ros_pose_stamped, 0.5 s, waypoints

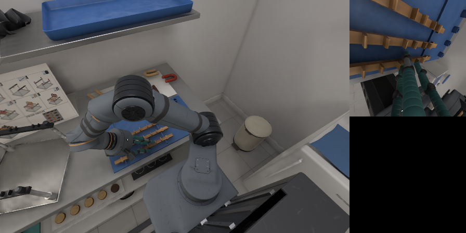R 321 99 37, -1 -59 -80, 87 -40 29, 35. Base. Camera 4 133 669, 51 -30 -81, -50 -87 0
pose: {position: {x: 0.3212, y: 0.0992, z: 0.0371}, orientation: {x: 0.823, y: 0.475, z: -0.160, w: 0.269}}
gripper: {position: 0.0350}
base: {forward: 0.0000, left: 0.0000, turn_left: 0.000}

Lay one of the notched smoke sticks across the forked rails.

pose: {position: {x: 0.3211, y: 0.0989, z: 0.0365}, orientation: {x: 0.826, y: 0.471, z: -0.158, w: 0.267}}
gripper: {position: 0.0130}
